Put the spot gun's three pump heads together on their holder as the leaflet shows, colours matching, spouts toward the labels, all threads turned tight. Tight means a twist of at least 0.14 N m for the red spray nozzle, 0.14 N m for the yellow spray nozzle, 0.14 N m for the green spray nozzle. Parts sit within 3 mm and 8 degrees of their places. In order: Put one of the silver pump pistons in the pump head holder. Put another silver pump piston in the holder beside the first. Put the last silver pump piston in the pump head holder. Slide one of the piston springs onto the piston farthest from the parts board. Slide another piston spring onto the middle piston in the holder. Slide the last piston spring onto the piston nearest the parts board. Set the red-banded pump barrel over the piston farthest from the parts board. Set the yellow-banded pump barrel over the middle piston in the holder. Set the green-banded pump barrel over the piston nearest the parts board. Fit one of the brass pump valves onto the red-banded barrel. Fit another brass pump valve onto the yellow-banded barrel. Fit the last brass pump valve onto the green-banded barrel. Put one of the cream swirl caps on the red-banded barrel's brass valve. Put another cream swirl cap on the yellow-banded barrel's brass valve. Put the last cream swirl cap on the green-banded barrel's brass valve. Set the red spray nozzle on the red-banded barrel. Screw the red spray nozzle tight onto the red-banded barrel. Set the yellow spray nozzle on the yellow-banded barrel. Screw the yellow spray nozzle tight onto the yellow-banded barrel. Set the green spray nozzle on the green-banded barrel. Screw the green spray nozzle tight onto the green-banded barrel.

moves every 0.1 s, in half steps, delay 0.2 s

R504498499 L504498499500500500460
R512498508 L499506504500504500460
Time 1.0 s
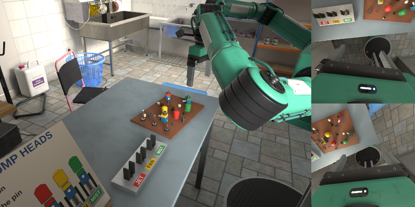C530 R572585538500600500566500575110e655542577 L542583434499600500566500575110e551551345

R524498517 L493520514500510500460e488508511
R544498534 L483540526500520500460e481510518
R561498549 L471564539500530500460e479500527
R569498555 L464576544500534500500
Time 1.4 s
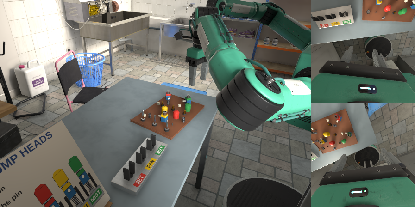C530 R575585541500600501566499575110e658543578 L540586436500600500571500571051e549552346

R573498556 L463582547500538500500e469510539
R573500554 L461584547502538502500
R571498555 L459584547502538502500
R565498550 L461582547502538500500e467512556
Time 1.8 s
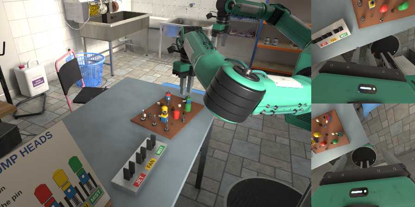C530 R590585553500600500566500575110e673544587 L532604446500600500587500549021e544553354

R556498544 L461582549502538500500e466520554
R541498532 L464582544502538502500
R526498519 L469578539500534502500
R516498509 L477568527500524502500
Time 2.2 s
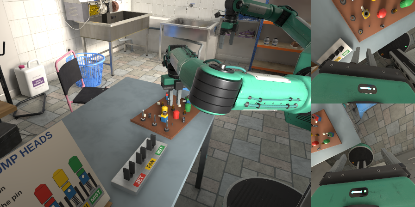C530 R603585563500600500566500575110e688547593 L522623456501600500598499522021e537556364

L486556513502510502500
L497540505
L500524500
L502512500e498498509
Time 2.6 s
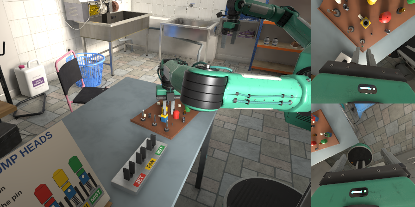C530 R606585565500600500566500575110e692548594 L518637461500600500600500508021e533560373

Re500494498
hold
hold
hold
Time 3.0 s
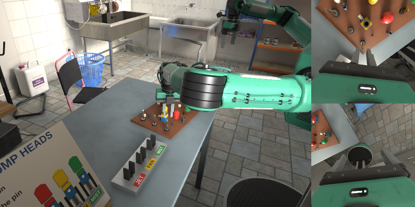C530 R606585565500600500566500575110e692547594 L518640461500600500600500508021e532560373

hold
hold
R504498499 L504496499
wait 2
L502500500
